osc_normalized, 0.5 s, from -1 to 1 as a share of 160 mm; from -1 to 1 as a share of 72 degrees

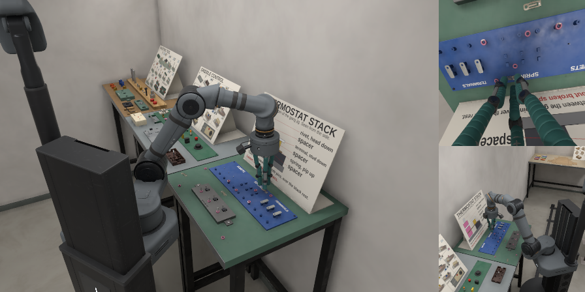R 400 -288 39, 1 -5 -100, 2 100 -5, 19. Base. Camera -506 -617 713, 76 43 -48, 49 -87 -1

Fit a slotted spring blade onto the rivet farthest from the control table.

[-0.009, -0.102, 0.044, -0.164, -0.016, 0.133, 0.70, 0.000, 0.000, 0.000]
